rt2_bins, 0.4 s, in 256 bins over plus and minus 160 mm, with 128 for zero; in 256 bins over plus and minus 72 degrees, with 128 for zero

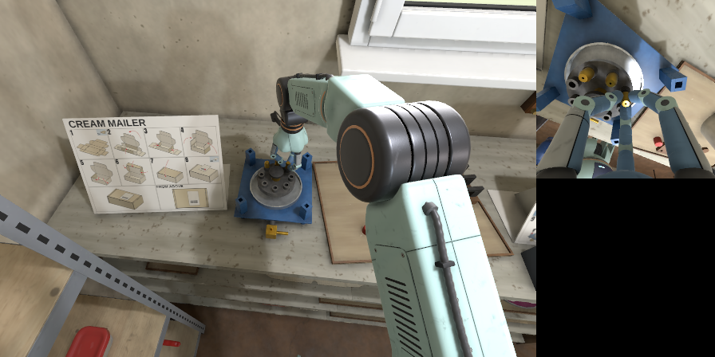R 530 343 944, 0 0 -100, 32 -95 0, 10, tips 0 -13 147, 11 7 146, -11 7 146. Base. Camera 40 234 1545, 56 20 -81, 33 -94 0

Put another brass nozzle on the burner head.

0 128 128 124 128 128 128 255 128 120 132 137 134 134 118 134 134 128 128 128
